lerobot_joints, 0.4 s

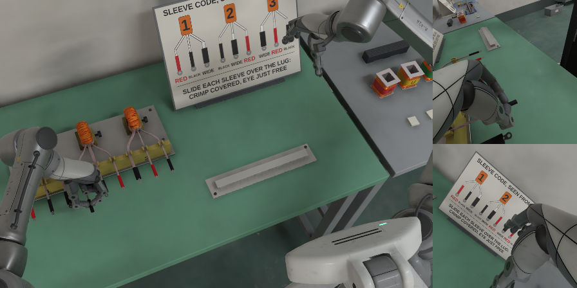R joints 67 76 -29 102 -104 93 -143, 599 -313 307, 0 0 -100, 100 0 0, 104, tips 9 -10 133, 25 112 135, 7 113 135, -11 113 131. L joints 62 58 -53 84 122 -93 -53, 587 277 58, -36 7 -93, 15 99 2, 0, tips 18 -43 122, 19 -60 124, 7 -47 72, -11 -45 64. Torso joints 640. Base. Camera 8 316 1211, 44 -30 -85, -49 -87 6
{"right_j1.pos": 67.2, "right_j2.pos": 75.8, "right_j3.pos": -29.2, "right_j4.pos": 101.9, "right_j5.pos": -103.7, "right_j6.pos": 92.5, "right_j7.pos": -142.8, "right_grip.pos": 100, "right_thumb_x.pos": 8.8, "right_thumb_y.pos": -10.0, "right_thumb_z.pos": 133.1, "right_index_x.pos": 24.9, "right_index_y.pos": 112.2, "right_index_z.pos": 134.9, "right_middle_x.pos": 6.5, "right_middle_y.pos": 112.7, "right_middle_z.pos": 135.3, "right_ring_x.pos": -11.4, "right_ring_y.pos": 113.1, "right_ring_z.pos": 131.3, "left_j1.pos": 62.3, "left_j2.pos": 58.1, "left_j3.pos": -53.1, "left_j4.pos": 83.6, "left_j5.pos": 122.1, "left_j6.pos": -92.9, "left_j7.pos": -53.0, "left_grip.pos": 0, "left_thumb_x.pos": 18.4, "left_thumb_y.pos": -43.0, "left_thumb_z.pos": 122.4, "left_index_x.pos": 19.2, "left_index_y.pos": -60.0, "left_index_z.pos": 123.6, "left_middle_x.pos": 7.1, "left_middle_y.pos": -47.2, "left_middle_z.pos": 72.2, "left_ring_x.pos": -11.1, "left_ring_y.pos": -45.3, "left_ring_z.pos": 64.2, "t1.pos": 640.3, "forward.pos": 0.0, "left.pos": 0.0, "turn_left.pos": 0.0}

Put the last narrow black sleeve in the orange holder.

{"right_j1.pos": 67.3, "right_j2.pos": 75.7, "right_j3.pos": -29.2, "right_j4.pos": 101.7, "right_j5.pos": -103.8, "right_j6.pos": 92.6, "right_j7.pos": -142.9, "right_grip.pos": 100, "right_thumb_x.pos": 8.8, "right_thumb_y.pos": -9.9, "right_thumb_z.pos": 133.1, "right_index_x.pos": 24.9, "right_index_y.pos": 112.2, "right_index_z.pos": 134.9, "right_middle_x.pos": 6.5, "right_middle_y.pos": 112.7, "right_middle_z.pos": 135.4, "right_ring_x.pos": -11.4, "right_ring_y.pos": 113.0, "right_ring_z.pos": 131.4, "left_j1.pos": 60.3, "left_j2.pos": 62.4, "left_j3.pos": -52.5, "left_j4.pos": 90.0, "left_j5.pos": 120.8, "left_j6.pos": -83.8, "left_j7.pos": -51.7, "left_grip.pos": 0, "left_thumb_x.pos": 18.4, "left_thumb_y.pos": -47.4, "left_thumb_z.pos": 120.6, "left_index_x.pos": 19.3, "left_index_y.pos": -56.7, "left_index_z.pos": 122.5, "left_middle_x.pos": 7.1, "left_middle_y.pos": -48.2, "left_middle_z.pos": 71.2, "left_ring_x.pos": -11.1, "left_ring_y.pos": -45.3, "left_ring_z.pos": 63.8, "t1.pos": 639.9, "forward.pos": -0.1, "left.pos": 0.0, "turn_left.pos": 0.0}
